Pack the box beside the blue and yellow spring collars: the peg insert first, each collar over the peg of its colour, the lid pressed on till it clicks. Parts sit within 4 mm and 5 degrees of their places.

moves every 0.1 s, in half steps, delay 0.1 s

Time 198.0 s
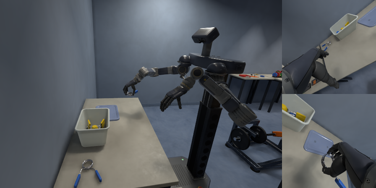C520 R482614559500599511400499509048t515515624i522577625m504579626r487573622l472574609e540576623 L551590446500600500598500521096t515512623i521394624m504394625r487393622l472396602e632579413

hold
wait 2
B505502503
B513507508
R500500498 B521512513
R496502492502500498500 B529516518
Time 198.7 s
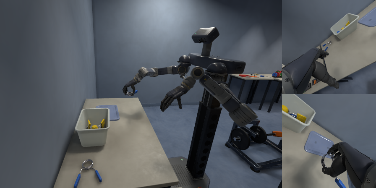C520 R481614557500599511400499508048t515515624i522577625m504579626r487573622l472574609e537576620 L551589444500600500598500522096t515512623i521394624m504394625r487393622l472396602e631579411

B537520523
B543524527
B547526529
B550528531
B552529532
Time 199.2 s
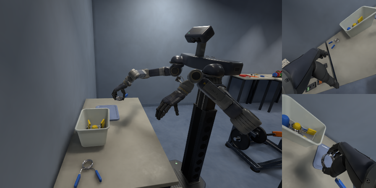C520 R461615526500599511400500499048t515515624i522577625m504579626r487573622l472574609e512576595 L540590420500600500595500531096t515512623i521394624m504394625r487393622l472396602e625579395

B552529532
B550528531
B547527530
B543524527
B538521524
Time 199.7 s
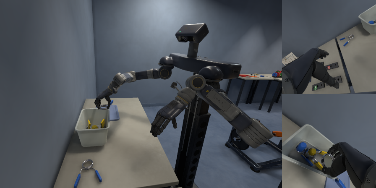C520 R440615482499599511401500487048t515515624i522577625m504579626r487573622l472574609e482576558 L532590387500600500591500542096t515512623i521394624m504394625r487393622l472396602e619579373

B531517519
Rm501485495 B523513514
B515508509
hold
hold
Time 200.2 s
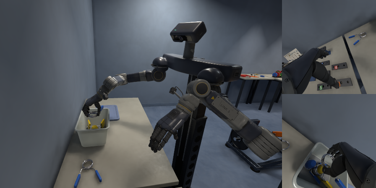C520 R431614457498599511402500480048t515515624i522577625m504579625r487573622l472574609e468576536 L529590368500600501588500548096t515512623i521394624m504394625r487393622l472396602e617579361

hold
hold
hold
hold
hold
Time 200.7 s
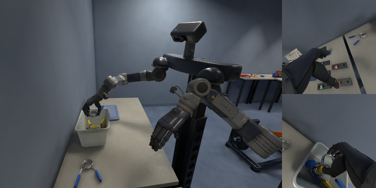C520 R431614458498599511402500480048t515514624i522577625m504579625r487573622l472574609e468576536 L529590369500600500588500548096t515512623i521394624m504394625r487393622l472396602e617579361

hold
hold
hold
R502530500
R502564498502502500500
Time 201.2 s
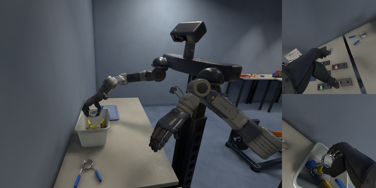C520 R431615458497599511402500480048t515514624i522577625m504579625r487573622l472574609e468577535 L530590369500600500588500548096t515512623i521394624m504394625r487393622l472396602e617579361

R502582498502504500500e510536494
R500584498e512536495
R502576500500502502500e512532495
R504560502
R502532502
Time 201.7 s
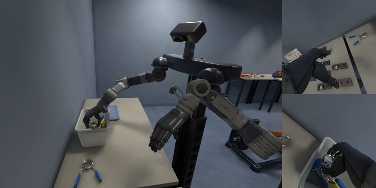C520 R431635457498599512402500483048t515514624i522577625m504579625r487573622l472574609e471585535 L529590369500600500588500548096t515512623i521394624m504394625r487393622l472396602e617579361

hold
hold
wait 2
Rt501538489i498481496
R502494502
hold
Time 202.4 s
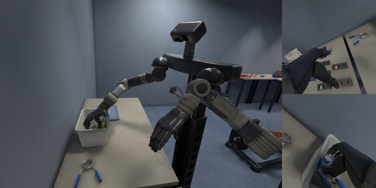C520 R431640457498599512402500483049t515514624i521577625m504579625r487573622l472574609e472587534 L529590369500600500588500548096t515512623i521394624m504394625r487393622l472396602e617579361

hold
hold
R502526502
R502552502
R502558502
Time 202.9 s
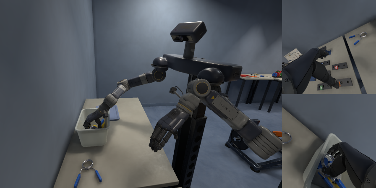C520 R431645457498599512401500483049t515514624i521577625m504579625r487573622l472574609e473590534 L529590369500600500588500548096t515512623i521394624m504394625r487393622l472396602e617579361

R500552502e508516496
R500544502e506512494
R502534502e506512494
R504526502e504510496
R502518502
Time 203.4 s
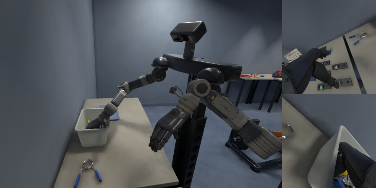C520 R431656457498599512402500483049t515514624i521577625m504579625r487573622l472574609e475594533 L529590369500600500588500548096t515512623i521394624m504394625r487393622l472396602e617579361

R500510502
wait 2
R502498502
Rt501529494i499485498m501489497r500495499
Rt500510499i500495500m501496499r500498500
Rt500499500i500501500m500501500r500501500l500501500
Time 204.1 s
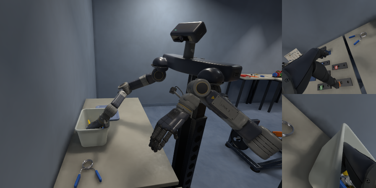C520 R431659457498599512402500483050t515514625i521577626m504579625r487573622l472574609e475595533 L529590369500600500588500548096t515512623i521394624m504394625r487393622l472396602e617579361

Rt500498500i500502500m500502500r500503500l500503500
Rt500498500i500503500m500503500r500504500l500504500
Rt500497500i500504500m500504500r500505500l500505500
Rt500489499i500511500m500511500r501514500l501512500
Rt500487499i500514500m500513500r501516500l500515498
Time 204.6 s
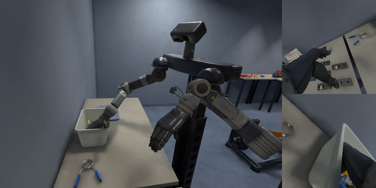C520 R431658457498599512402500483062t515508625i521584626m504585625r487581622l472582610e475595533 L529590369500600500588500548096t515512623i521394624m504394625r487393622l472396602e617579361

Rt500491500i500510500m500508500r500514499
Rm500503500r500507499
Rt499500500
hold
Rt500501500
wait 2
R502498502
hold
R500496502
R500490502
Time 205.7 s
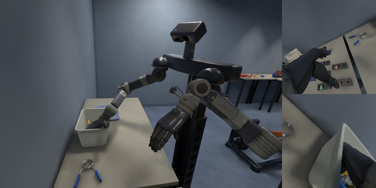C520 R431658457498599512402500483079t515500624i521594626m504594625r488594621l472593607e475595533 L529590369500600500588500548096t515512623i521394624m504394625r487393622l472396602e617579361

R502466502
R502438502
R500414502e482464507
R502400502e478454505
R502396502e480454501
